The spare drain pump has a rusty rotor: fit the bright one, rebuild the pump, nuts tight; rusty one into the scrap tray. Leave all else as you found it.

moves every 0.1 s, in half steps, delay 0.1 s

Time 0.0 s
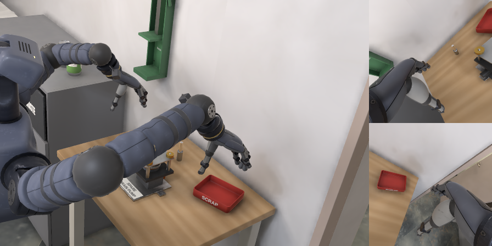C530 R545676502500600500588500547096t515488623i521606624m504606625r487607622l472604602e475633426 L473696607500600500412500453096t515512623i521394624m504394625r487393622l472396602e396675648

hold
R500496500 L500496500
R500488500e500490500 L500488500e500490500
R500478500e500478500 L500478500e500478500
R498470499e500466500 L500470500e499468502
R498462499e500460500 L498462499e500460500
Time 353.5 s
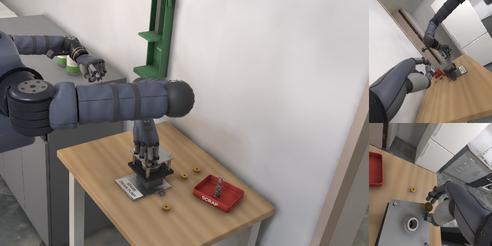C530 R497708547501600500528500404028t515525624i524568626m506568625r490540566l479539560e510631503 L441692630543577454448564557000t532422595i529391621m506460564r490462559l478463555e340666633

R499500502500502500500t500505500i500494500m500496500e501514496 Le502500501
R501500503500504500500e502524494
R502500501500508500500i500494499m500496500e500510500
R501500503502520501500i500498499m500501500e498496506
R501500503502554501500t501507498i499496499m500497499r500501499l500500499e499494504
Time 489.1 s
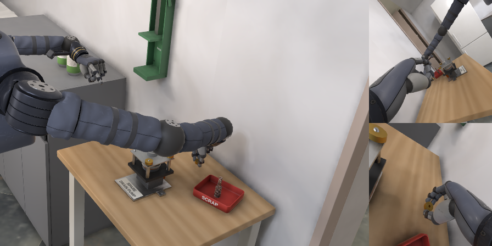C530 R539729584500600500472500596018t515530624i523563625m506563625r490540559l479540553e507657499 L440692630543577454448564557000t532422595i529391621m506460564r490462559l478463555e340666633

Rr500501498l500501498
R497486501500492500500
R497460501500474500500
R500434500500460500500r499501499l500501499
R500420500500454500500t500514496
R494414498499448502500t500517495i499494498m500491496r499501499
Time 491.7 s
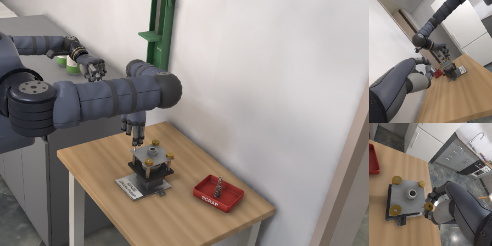C530 R484703564498600500511500401017t515531624i524562625m507563625r490543556l478541551e502634519 L440692630543577454448564557000t532422595i529391621m506460564r490462559l478463555e340666633

hold
hold
R498498499499500497500
R501498498499500494500
hold
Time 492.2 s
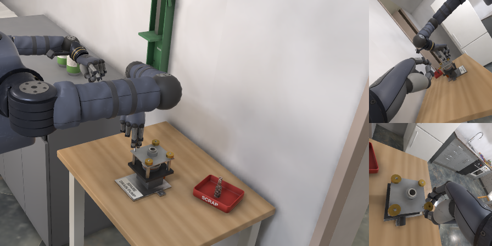C530 R484704564498600499510499401018t515531624i523563625m506563625r490543556l478541551e502634519 L440692630543577454448564557000t532422595i529391621m506460564r490462559l478463555e340666633

R501500498
R498506499
R498510499
R500508500
R500506500
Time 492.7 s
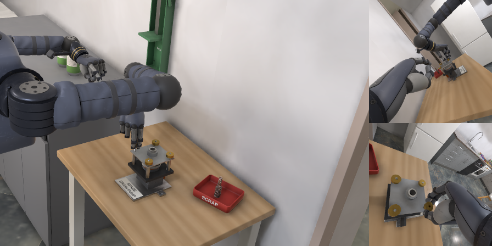C530 R484705564499600499510499401018t515531624i523563625m506563625r490543556l478541551e502635519 L440692630543577454448564557000t532422595i529391621m506460564r490462559l478463555e340666633

R501506498
R501504498
R500502500
hold
hold
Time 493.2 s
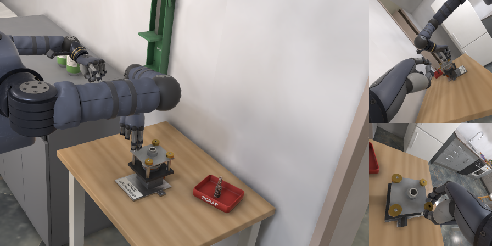C530 R484706564499600499510499401018t515531624i523563625m506563625r490543556l478541551e502636519 L440692630543577454448564557000t532422595i529391621m506460564r490462559l478463555e340666633

hold
R501504498
R498508499
R498510499e498498503
R498508499500502500500
R498504499503508499500
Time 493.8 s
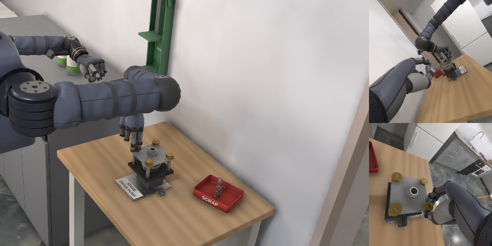C530 R484708564499600498510498401018t515531624i523563625m506563625r490543556l478541551e501636520 L441692630543577454448564557000t532422595i529391621m506460564r490462559l478463555e340666633

R498502499504522498500
R498502499503558499500t500515495i499494498m499491496
R498502499500592500500t500517495i499493498m499490496e514522473
R498502499500606500500t500520493m499489495
R498500499502608501500e527516443
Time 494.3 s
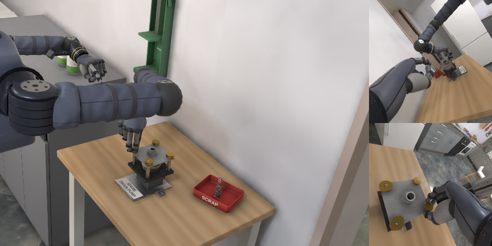C530 R484708564501600500459500409017t515530624i524562625m506563625r490543556l478541551e504640514 L441692630543577454448564557000t532422595i529391621m506460564r490462559l478463555e340666633

R497500501502610501500
R497500501502610501500e530508421
R499500502502608501500t500517494i499494498m500491496
R499500502500608500500t501519494i499493498m500489496e524502409
R499500502500610500500t500513496i499496499m500492497e520492404
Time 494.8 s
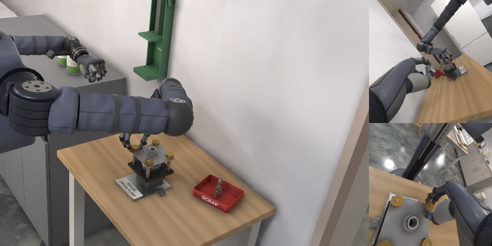C530 R484708563501600500402501478017t515531624i524562625m505563625r490543556l478541551e511642497 L441692630543577454448564557000t532422595i529391621m506460564r490462559l478463555e340666633

R499500502502608501500
R499500502502600501500e508482418
R501500503502592501500e504466437
R501500503502580501500
R501500503503566499500e501458477
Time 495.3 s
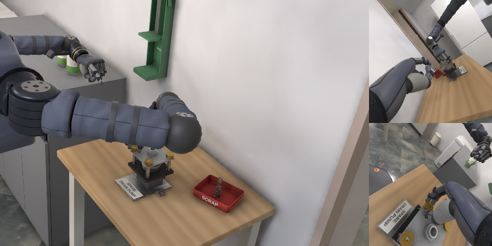C530 R484708563500600500432500573018t515530624i523562625m506563625r490543556l478541551e514635473 L440692630543577454448564557000t532422595i529391621m506460564r490462559l478463555e340666633

R501500503500558500500
R501500503500554500500t500515496e499464502
R502500501500554500500t500514496
R500500500500554500500t500516495i499495498
R502500501502556501500t500514496i500496499
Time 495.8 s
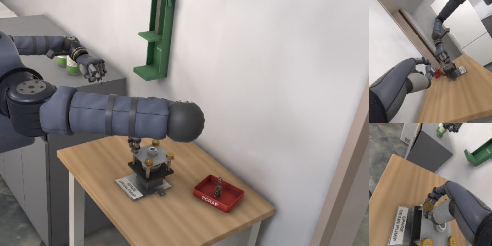C530 R484708563501600500474500597018t514530624i523562625m506563625r490543556l478541551e514628471 L440692630543577454448564557000t532422595i529391621m506460564r490462559l478463555e340666633

R502500501500556500500
R502500501500568500500i500497499e499538512
R502500501500588500500
R502500501500602500500e498542559
R502500501500608500500t502515495i499495498m500491496
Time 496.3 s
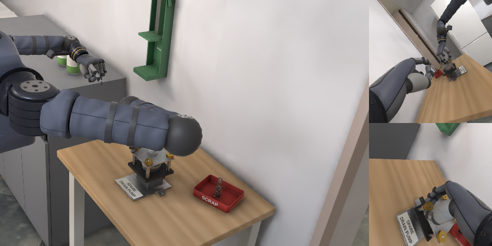C530 R483708563500600500536500593018t514530624i524562625m506564625r490543556l478541551e514638473 L440692630543577454448564557000t532422595i529391621m506460564r490462559l478463555e340666633

R502500501500610500500t502518494i499494498m500490496e485542599
R502500501500610500500t503520493i498493498m500489495
R500500500498610499500e473526603
R501500498497610501500i499494498e473486603
R501500498497610501500i499493498e475454597
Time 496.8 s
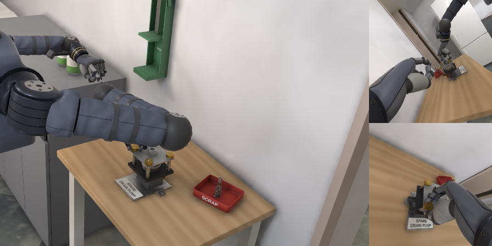C530 R484708564500600501598500518017t514531624i523562625m506563625r490543556l478541551e510649497 L440692630543577454448563557000t532422595i529391621m506460564r490462559l478463555e340666633

R501500498497610501500e473444586
R500498500498588499500e477458557
R499498497500546500500e488476528
R499500497
Rt501516495i499494498m500490496
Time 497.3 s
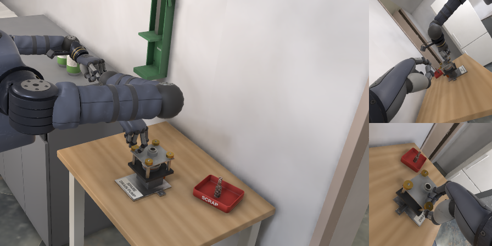C530 R484708564501600500580500439017t515531624i524562625m506563625r490543556l478541551e504638515 L441692630543577453448564557000t532422595i529391621m506460564r490462559l478463555e340667633

Rt501518494i499493498m500489496
R498500499500494500500t500510497i499496499m500494498
R498498499500484500500t500501500i500499500m500499500e500476500
R501498498500460500500t500499500i500501500m499501500e505460496
R500500500500426500500t500498500i500502500m500503500
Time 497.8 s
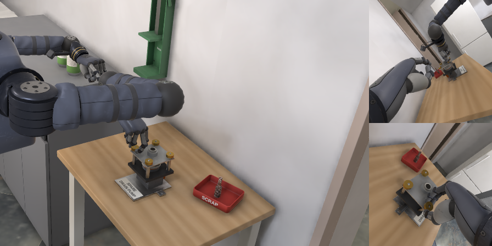C530 R484708564500600500585500447019t516529624i524563625m506564625r490543556l478541551e504633515 L441691630543577454448564557000t532422595i529391621m506460564r490462559l478463555e340666633

R498500499499404502500t499498500i500503500m500503500e521464459
R501496498500396500500
R501500498500394500500m500501500
R499500497500396500500t500499500i500502500r500499502l500499501
R500498500502396501500t500499500l500500503e522468411
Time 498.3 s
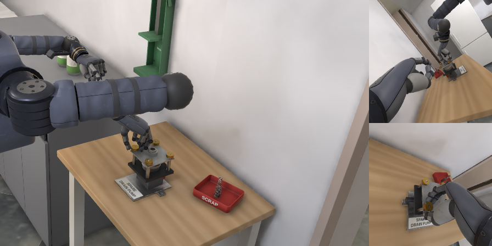C530 R484708564500600499593500536025t515527624i524566625m506567625r490543556l478541551e511625499 L440692630543577454448564557000t532422595i529391621m506460564r490462559l478463555e340666633

R500498500502394501500l500500503
R500498500502394501500t500499500m500501500r500500502l500499502
R501500498502396501500i500501500r500497504l501498503
R503500499502412501500t500499500r500498506l501498504
R503498502502444501500r500499505l501500502
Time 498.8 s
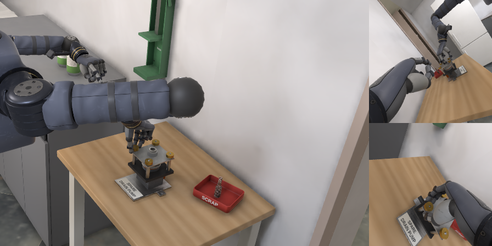C530 R483708563500600499530501595027t515526624i524568625m506568625r490541560l478540554e513618482 L440692630543577454448564557000t532422595i529391621m506460564r490462559l478463555e340666633

R502498504500470500500l501500502
R501500503500478500500r500500502l500500502
R500500500500480500500r500500502
R501500498500480500500l500500502
R501498498500480500500
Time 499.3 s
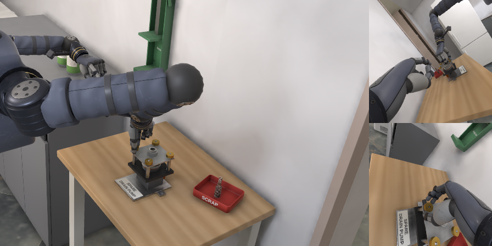C530 R483708564500600500495500600028t515526624i524568625m506568625r490540565l478539558e511610482 L440692630543577453448564557000t532422595i529391621m506460564r490462559l478463555e340666633

R500500500500480500500
R500500500500478500500e489478519
R500500500500478500500e495490511
R503500499500482500500e500502500
R503500499500482500500e506512492
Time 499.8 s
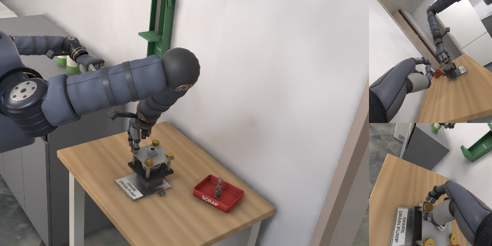C530 R484708564501600500473500596028t515526624i524568625m506568625r490540566l478539560e509604487 L440692630543577454448564557000t532422595i529391621m506460564r490462559l478463555e340666633

R500500500500482500500
R499500502500482500500
R498500499500482500500
R499500497500482500500
R500500500500482500500
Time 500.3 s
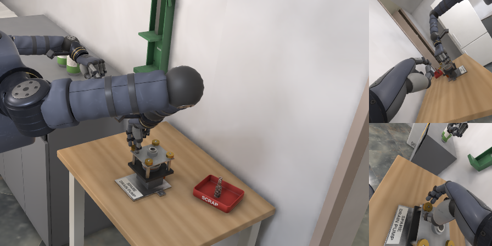C530 R484708564500600500459500591028t515525624i524568625m506568625r490540566l478539560e512613481 L440692630543577454448564557000t532422595i529391621m506460564r490462559l478463555e340666633

R500500500500484500500e507542483
R500500500500484500500
R500500500500482500500
R500500500500482500500e503532492
R501500498500484500500
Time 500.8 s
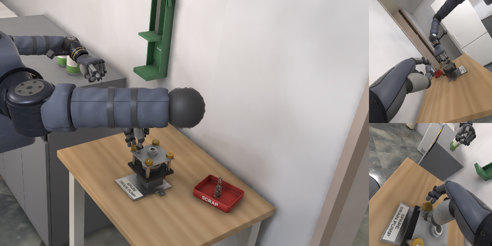C530 R484708564500600500444500583028t515525624i524568625m506568625r490540566l478539560e514623477 L440692630543577454448564557000t532422595i529391621m506460564r490462559l478463555e340666633

R501500498500470500500
R500500500500440500500
R499502502500416500500
R499500502500402500500e494534569
R499500502500396500500
